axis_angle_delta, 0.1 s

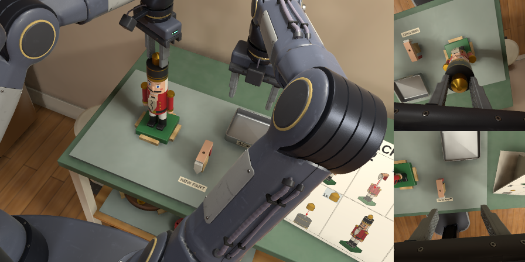R 463 -265 316, 0 0 -100, -18 -98 0, 72. L 559 -28 287, 0 0 -100, 52 85 0, 34. Base. Camera -113 -226 898, 61 7 -79, 21 -97 8

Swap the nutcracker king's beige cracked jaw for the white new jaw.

right position: 0.0 0.0 0.0
left position: 0.0 0.0 0.0; rotation: 0.00 0.01 -1.00 11.5; gripper: 4.0
base: 0.0 0.0 0.0
